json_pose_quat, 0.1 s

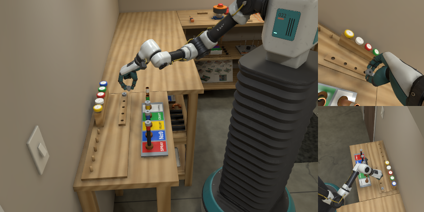R 440 -529 130, -1 -7 -100, 64 -77 5, 17, tips 15 31 125, 24 63 125, 6 62 125, -10 40 61, -21 39 55. Base. Camera 1108 364 784, -57 -59 -57, -70 71 -3
{"arm": {"position": [0.440, -0.529, 0.130], "rotation": [0.031, 0.941, 0.337, -0.016], "gripper": 0.017, "thumb": [0.015, 0.031, 0.125], "index": [0.024, 0.063, 0.125], "middle": [0.006, 0.062, 0.125], "ring": [-0.010, 0.040, 0.061], "little": [-0.021, 0.039, 0.055]}, "base": [0.000, 0.000, 0.000]}

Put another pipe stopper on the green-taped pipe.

{"arm": {"position": [0.436, -0.475, 0.155], "rotation": [0.021, 0.941, 0.338, -0.012], "gripper": 0.002, "thumb": [0.016, 0.037, 0.123], "index": [0.023, 0.061, 0.124], "middle": [0.006, 0.060, 0.124], "ring": [-0.010, 0.040, 0.060], "little": [-0.021, 0.040, 0.053]}}
